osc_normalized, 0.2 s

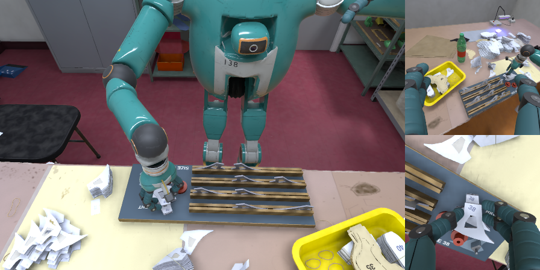R 552 -225 87, 2 0 -100, 54 -84 1, 26, tips 0 -22 145, 12 22 147, -12 22 147. L 405 221 496, 76 -41 -50, -44 -90 7, 126, tips 0 75 145, 12 -74 147, -12 -74 147. Base. Camera 881 -97 716, -67 -4 -74, -5 100 -1

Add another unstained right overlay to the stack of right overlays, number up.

[-0.002, -0.007, -0.071, 0.005, 0.042, 0.001, 0.62, 0.000, 0.000, 0.000, 0.000, 0.000, 0.000, 0.000, 0.000, 0.000, 0.000, 0.000, 0.000, 0.000, 0.000, 0.000, -1.00, 0.000, 0.000, 0.000, 0.000, 0.000, 0.000, 0.000, 0.000, 0.000, 0.000, 0.000, 0.000]
